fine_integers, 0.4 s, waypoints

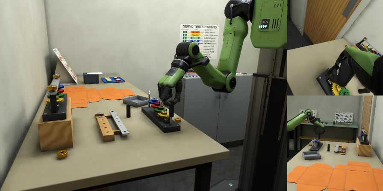R 537 -116 93, 2 2 -100, 99 11 2, 5, tips 18 33 106, 18 60 108, 7 45 63, -10 42 56. Base. Camera 1042 402 312, -58 -78 -24, -80 59 0
53699,-11601,9259,20913,23391,455,464,1760,3252,10636,1808,5970,10797,659,4462,6307,-1003,4205,5608,0,0,0

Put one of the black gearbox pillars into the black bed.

53676,-11615,5859,21024,23261,463,0,1774,3777,10373,1918,5253,10449,660,4469,6307,-998,4125,5653,3,0,1
